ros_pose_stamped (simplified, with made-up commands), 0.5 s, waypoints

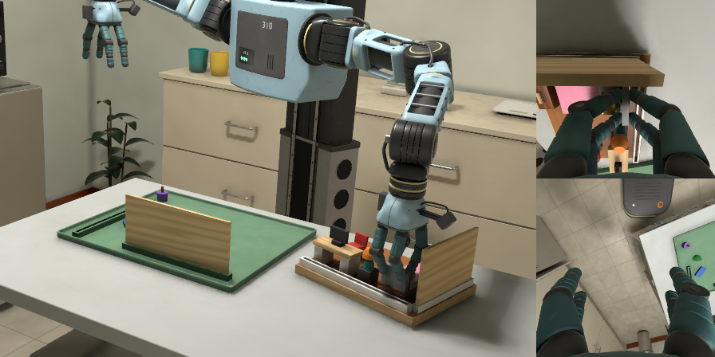R 431 -197 294, 0 0 -100, 0 100 0, 112, tips 19 -66 131, 19 66 131, -19 66 131, -19 -66 131. L 343 684 71, 0 -1 -100, 99 10 0, 3, tips 19 9 131, 19 -10 131, -19 -10 131, -19 9 131. Base. Camera 1240 1401 577, -61 -73 -31, -78 63 6
right_pose: {position: {x: 0.4312, y: -0.1971, z: 0.2944}, orientation: {x: 0.000, y: -1.000, z: 0.000, w: 0.001}}
right_gripper: {position: 0.1117}
right_thumb: {thumb_x: 0.0186, thumb_y: -0.0659, thumb_z: 0.1312}
right_index: {index_x: 0.0186, index_y: 0.0657, index_z: 0.1312}
right_middle: {middle_x: -0.0186, middle_y: 0.0657, middle_z: 0.1312}
right_ring: {ring_x: -0.0186, ring_y: -0.0657, ring_z: 0.1312}
left_pose: {position: {x: 0.3432, y: 0.6840, z: 0.0710}, orientation: {x: 0.670, y: 0.742, z: -0.001, w: 0.003}}
left_gripper: {position: 0.0030}
left_thumb: {thumb_x: 0.0187, thumb_y: 0.0094, thumb_z: 0.1305}
left_index: {index_x: 0.0186, index_y: -0.0098, index_z: 0.1305}
left_middle: {middle_x: -0.0186, middle_y: -0.0098, middle_z: 0.1306}
left_ring: {ring_x: -0.0186, ring_y: 0.0093, ring_z: 0.1308}
base: {forward: 0.0000, left: 0.0000, turn_left: 0.000}

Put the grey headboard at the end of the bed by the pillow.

right_pose: {position: {x: 0.4322, y: -0.1954, z: 0.2944}, orientation: {x: 0.000, y: -1.000, z: 0.000, w: 0.001}}
left_pose: {position: {x: 0.3430, y: 0.6849, z: 0.0707}, orientation: {x: 0.670, y: 0.742, z: -0.002, w: 0.004}}
left_gripper: {position: 0.0121}
left_thumb: {thumb_x: 0.0187, thumb_y: 0.0144, thumb_z: 0.1305}
left_index: {index_x: 0.0186, index_y: -0.0144, index_z: 0.1306}
left_middle: {middle_x: -0.0186, middle_y: -0.0143, middle_z: 0.1308}
left_ring: {ring_x: -0.0186, ring_y: 0.0144, ring_z: 0.1311}
